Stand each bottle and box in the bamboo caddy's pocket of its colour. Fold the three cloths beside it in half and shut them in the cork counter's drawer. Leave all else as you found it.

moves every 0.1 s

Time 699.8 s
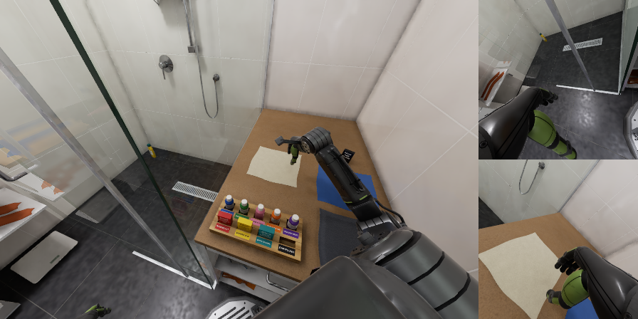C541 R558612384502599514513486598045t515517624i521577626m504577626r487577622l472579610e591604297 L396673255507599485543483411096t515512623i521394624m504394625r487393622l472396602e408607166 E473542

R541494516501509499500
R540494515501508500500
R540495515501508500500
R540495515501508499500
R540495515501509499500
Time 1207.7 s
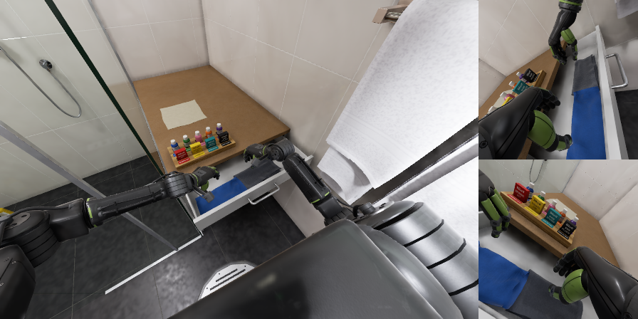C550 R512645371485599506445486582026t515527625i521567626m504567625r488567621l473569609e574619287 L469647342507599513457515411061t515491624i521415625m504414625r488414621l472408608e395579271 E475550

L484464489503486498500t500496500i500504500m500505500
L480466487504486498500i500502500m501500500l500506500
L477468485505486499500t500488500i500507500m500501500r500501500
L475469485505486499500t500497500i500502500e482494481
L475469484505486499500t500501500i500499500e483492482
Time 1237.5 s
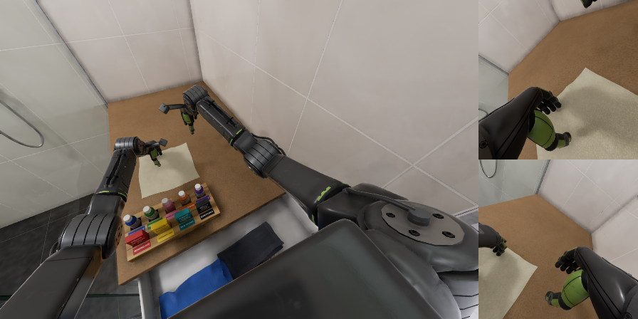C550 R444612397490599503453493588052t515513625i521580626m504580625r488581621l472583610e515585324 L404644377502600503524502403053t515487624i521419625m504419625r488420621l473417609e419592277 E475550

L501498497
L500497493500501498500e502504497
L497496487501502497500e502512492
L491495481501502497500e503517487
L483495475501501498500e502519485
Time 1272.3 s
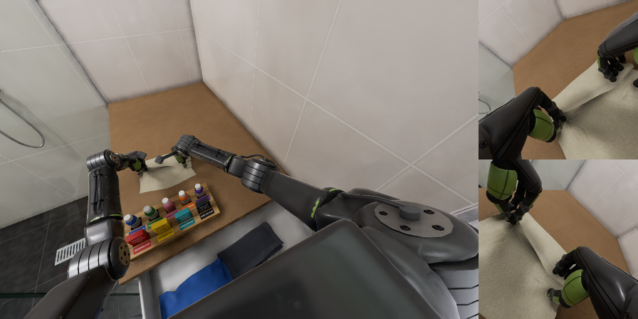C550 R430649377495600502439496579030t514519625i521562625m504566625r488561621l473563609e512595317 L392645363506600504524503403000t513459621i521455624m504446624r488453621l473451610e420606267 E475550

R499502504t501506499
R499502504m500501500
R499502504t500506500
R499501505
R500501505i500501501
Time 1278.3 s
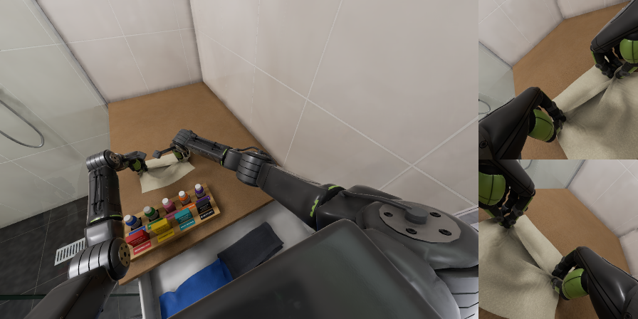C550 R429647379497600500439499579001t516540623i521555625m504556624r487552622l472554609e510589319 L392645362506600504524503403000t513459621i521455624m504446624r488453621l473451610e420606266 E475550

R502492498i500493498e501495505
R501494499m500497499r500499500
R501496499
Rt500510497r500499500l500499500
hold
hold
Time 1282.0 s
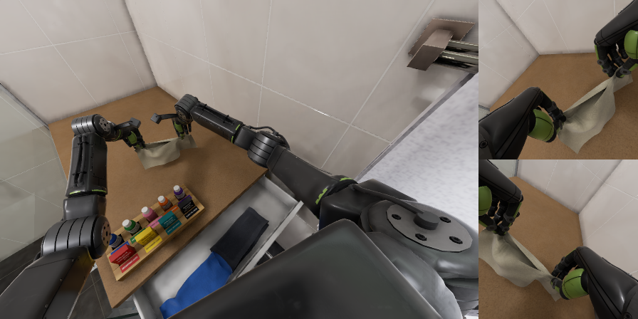C550 R435617390489599498447496585001t516540623i521555625m504555624r487550622l472552609e518579328 L398617374508599506521504402000t513459621i521455624m504446623r488453621l473451610e413591275 E475550

R507475511500501501500 L507475512500501500500
R508476511500501501500 L507475512
R508475511500501501500 L506475511501501500500
R508475511500501501500 L507475511
R508475511500502501500 L507475511
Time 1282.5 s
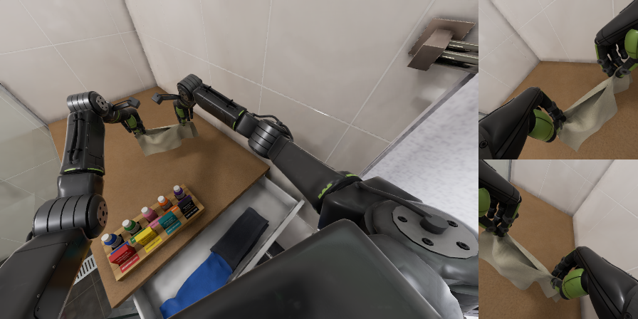C550 R439604396487599498449495586001t516540623i521555625m504555624r487550622l472552609e519572330 L402604381509599506520505402000t513459621i521455624m504446623r488453621l473451610e415580282 E475550

R507476510 L506476511
R506481508499501501500 L505481508501501500500
R504486505 L504486505
R502493501 L502493501
L501497499
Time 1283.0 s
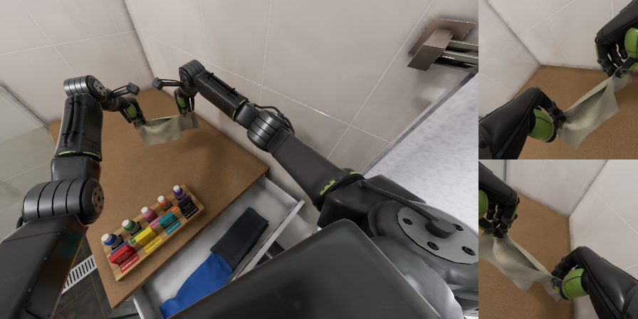C550 R441597400485599497450495587001t516540623i521555625m504555624r487550622l472552609e518567331 L403597385509599507519505402000t513459621i521455624m504446623r488453621l473451610e417571286 E475550

R501499498
hold
L501498498
hold
hold
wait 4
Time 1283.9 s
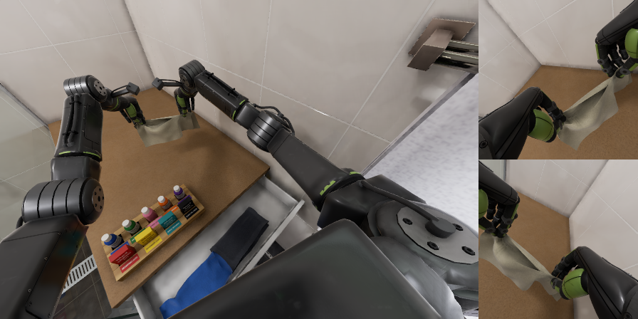C550 R441597400485599497450495587001t516540623i521555625m504555624r487550622l472552609e518567332 L403597385509599507519505402000t513459621i521455624m504446623r488453621l473451610e417571286 E475550

B499500500
B493501499
B484504498
B474506496
B464508495
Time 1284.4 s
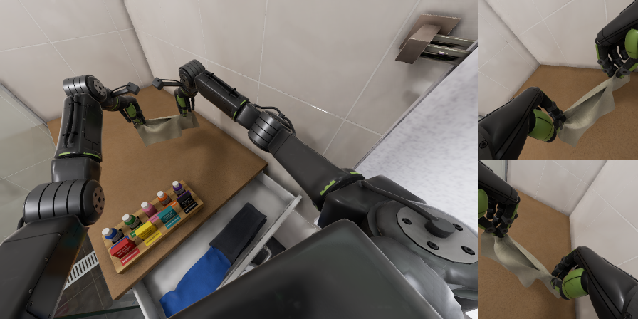C550 R441597399486599497450496587001t516540623i521555625m504555624r487550622l472552609e518567332 L404597384509599507519505402000t513459621i521455624m504446623r488453621l473451610e417571285 E475550

B455510494
B448512493
B443513492
B439514492
B436515492
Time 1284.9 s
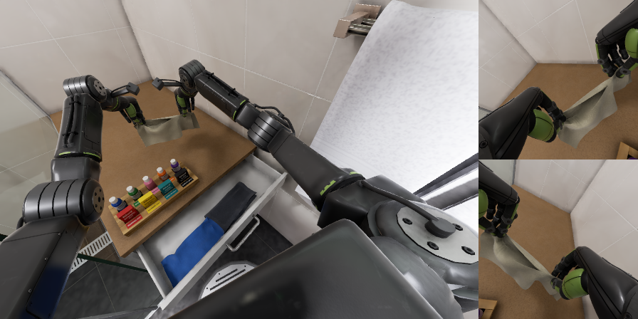C550 R441597400485599497450495587001t516540623i521555625m504555624r487550622l472552609e517567335 L403597385509599507519505402000t513459621i521455624m504446623r488453621l473451610e416571289 E475550

B435515491
B436515491
B438515492
B442514492
B448512493
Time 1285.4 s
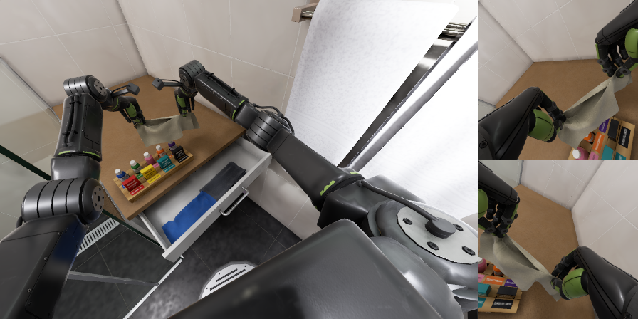C550 R441597400485599497450495587000t516540623i521555625m504555624r487550622l472552609e516567335 L403596386509599507519506402000t513459621i521455624m504446623r488453621l473451610e416570290 E475550

B454510494
B462508495
B471507496
B481505497
B491502498
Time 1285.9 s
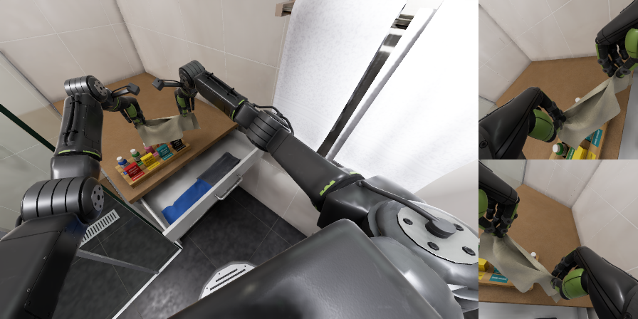C549 R441597401485599497450495587000t516540623i521555625m504555624r487550622l472552609e516566333 L403596386509599507519506402000t513459621i521455624m504446623r488453621l473451610e416570288 E475550

hold
hold
hold
hold
hold
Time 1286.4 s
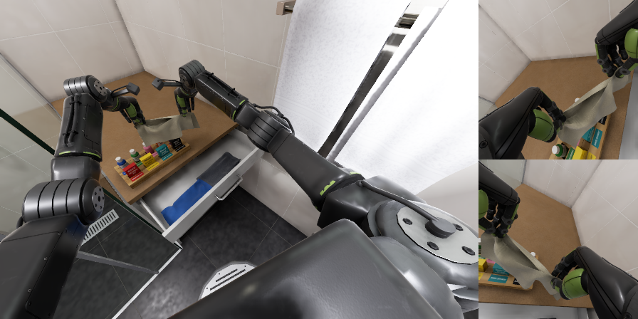C550 R441597400485599497450495586000t516540623i521555625m504555624r487550622l472552609e518567331 L404597385509599507519505402000t513459621i521455624m504446623r488453621l473451610e417571285 E475550

hold
hold
hold
hold
hold
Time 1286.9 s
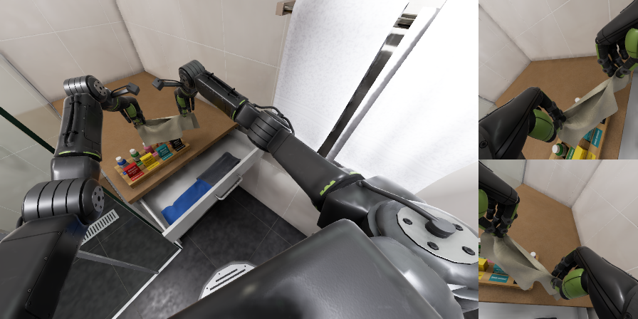C550 R441597400485599497450495587000t516540623i521555625m504555624r487550622l472552609e518567331 L403597385509599507519505402000t513459621i521455624m504446623r488453621l473451610e417570286 E475550

hold
hold
hold
hold
hold
hold
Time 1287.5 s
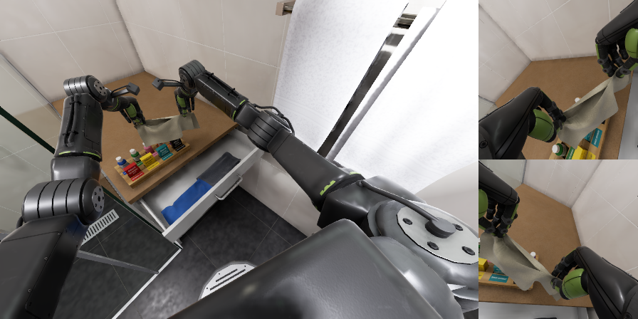C550 R441597400485599497450495587000t516540623i521555625m504555624r487550622l472552609e518567331 L403597385509599507519505402000t513459621i521455624m504446623r488453621l473451610e417571286 E475550

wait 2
R501499497 L501499496
R504500492500499500500 L504500491500499500500
R507501486501498500500 L507502484501498501500
R509502481501497501500 L511503476501497501500
R511504476501496501500 L513504470501496501500e495535482
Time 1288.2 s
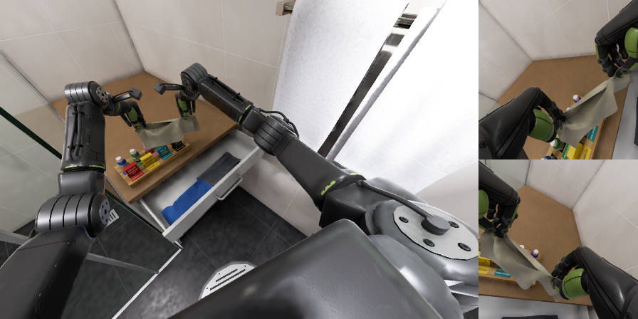C550 R443598395485599498448494585000t516540623i521555625m504555624r487550622l472552609e524572332 L406598379507599509521507403000t513459621i521455624m504446623r488453621l473451610e416581282 E475550

R512504474501495501500 L515504468501495500500e489530478
R512505473501495501500 L515505468501495500500e484524476
R511504474501496501500 L514505469501496500500e481518476
R512506475501496501500 L514506469501496500500e481515477
R512506476501495501500 L516507470501496500500e489515480
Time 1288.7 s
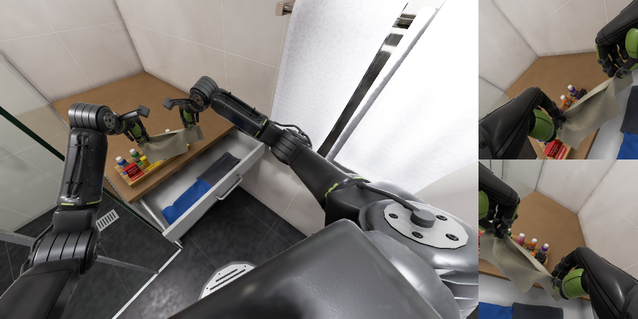C550 R449601382483599499441490580000t516540623i521555625m504555624r487550622l472552609e537582331 L413601363506599513530510405000t513459621i521455624m504446623r488453621l473451610e407595269 E475550

R513507476501495501500 L517509471501496501500
R515510477501496501500 L518510473501496501500
R516512479501496502500 L519512474501496501500
R516513480501496502500 L520513475501497501500
R517513480501496501500 L519514475501497501500
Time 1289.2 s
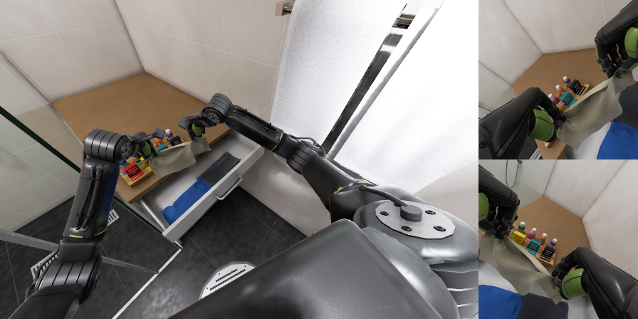C550 R456607370481598501435487575000t516540623i521555625m504555624r487550622l472552609e549590328 L423607348503599516537514408000t513459621i521455624m504446623r488453621l473451610e408606258 E475550

R517514479502496501500 L519514476502496501500
R516514479502497502500 L519514476502496501500
R516514480501497502500 L520514475501497501500
R516513480501496501500 L520514475501497501500
R516513480501496501500 L519514476502496501500
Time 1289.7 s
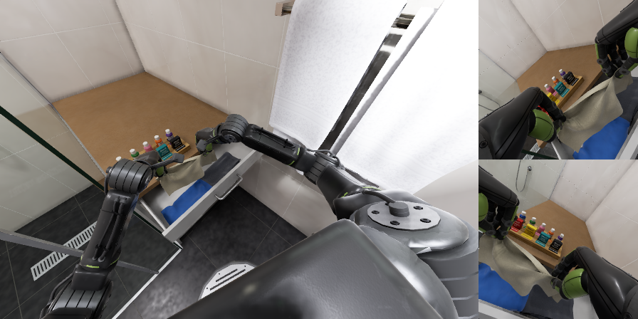C550 R465615359478598503431482570000t516540623i521555625m504555624r487550622l472552609e563597321 L433615335500598519543518411000t513459621i521455624m504446623r488453621l473451610e413615248 E475550

R516513480501496502500 L519514476502496501500
R517514480501496502500e526502488 L520515476502497501500e508511482
R517515481502496501500 L520515477502497501500e508510482
R516515482502496502500 L520515477502496501500e511510482
R516515482501495502500 L520516478502495501500
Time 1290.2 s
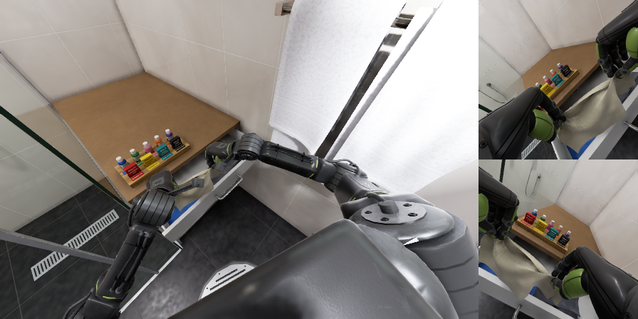C550 R473623350475597504427478565000t516540623i521555625m504555625r487550622l472552609e577599314 L442623324497597523548522415000t513459621i521455624m504446624r488453621l473451610e418622237 E475550

R516516483501495502500 L520517478502495502500
R515517484502496502500 L520517479502496502500
R514519485502496502500 L519519481502496501500
R512521488501496502500 L516522484501496501500
R508524492499496500500 L511525489500497500500
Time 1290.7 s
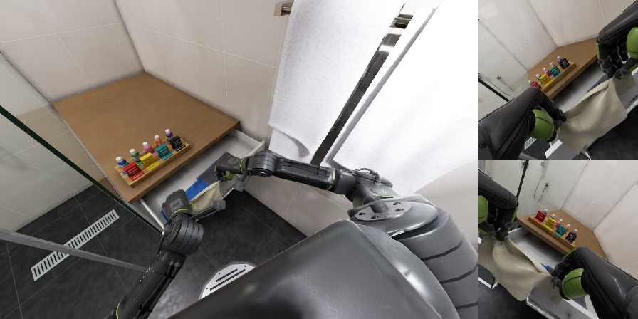C550 R481634342470595505422473557000t516540623i521555625m504555625r487550622l472552609e588598306 L453634312492596527555527421000t513459621i521455624m504446624r488453621l473451610e425627227 E475550

R504528495498497498500 L507528493498498498500e503502489
R498528499498498497500 L501529497497498498500e499501492
R493527503498498496500 L495527501497498498500e498500495
R488522508498499496500 L488522507497499497500
R483517512498500496500 L483518511496499496500
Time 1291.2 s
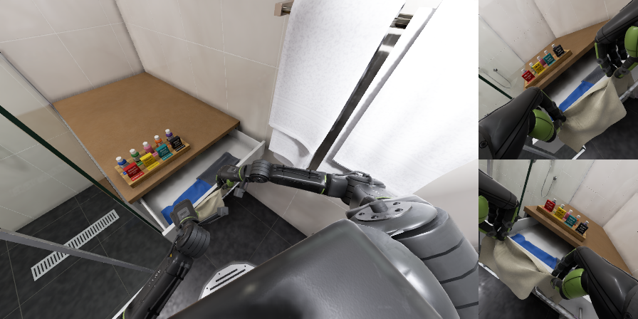C550 R480649342475597499419480555000t516540623i521555625m504555624r487550622l472552609e583601306 L453649312494597522559521422000t513459621i521455624m504446624r488453621l473451610e425627223 E475550

R478512515497500495500 L478512515495500496500
R476508516497500494500 L476507517495500496500
R480504514498500495500 L479503514497500497500
R485500509499500497500 L485501509498500498500
R493498504 L493499504499500499500
